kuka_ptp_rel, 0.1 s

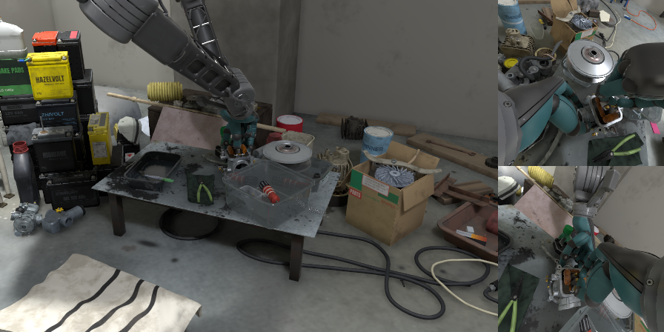R joints 49 13 -97 54 97 -23 -49, 492 14 99, 0 0 -100, 29 96 0, 0, tips 18 37 106, 19 53 108, 7 45 63, -10 43 55. L joints 58 15 -137 52 57 10 116, 478 64 59, -28 -70 -66, -89 -8 46, 18, tips 16 -23 124, 16 -68 125, 6 -44 69, -10 -41 61. Torso joints 10. Base. Camera 459 -1126 639, 4 89 -46, 100 -4 2

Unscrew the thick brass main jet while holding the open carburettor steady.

R: PTP_REL {A1 0.84, A2 0.20, A3 -1.95, A4 0.98, A5 -2.57, A6 1.84, A7 5.62}
R: GRIP(5.3)
R: SET_index({index_x -0.2, index_y 3.0, index_z -0.1})
R: SET_middle({middle_x 0.0, middle_y 0.0, middle_z 2.6})
R: SET_ring({ring_x 0.0, ring_y -0.5, ring_z 2.3})
L: PTP_REL {A1 0.03, A2 -0.03, A3 -0.10, A4 -0.06, A5 -0.01, A6 0.07, A7 0.09}
L: GRIP(2.8)
